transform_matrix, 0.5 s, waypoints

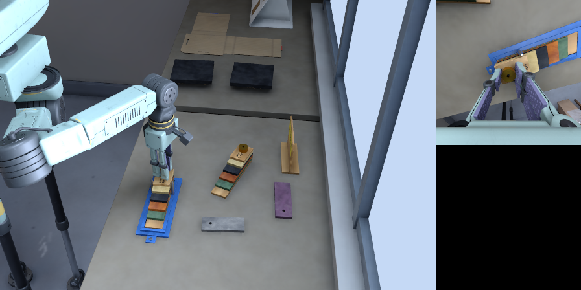R 559 -10 73, 0 0 -100, -25 -97 0, 25. Base. Camera 885 -1007 971, -14 77 -62, 98 19 2
matrix: 0.967 -0.253 0.001 0.559 -0.253 -0.967 0.000 -0.010 0.001 0.000 -1.000 0.073; gripper: 0.025
base: 0.000 0.000 0.000

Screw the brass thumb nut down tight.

matrix: 0.969 -0.249 0.001 0.559 -0.249 -0.969 0.000 -0.010 0.001 0.000 -1.000 0.073; gripper: 0.058
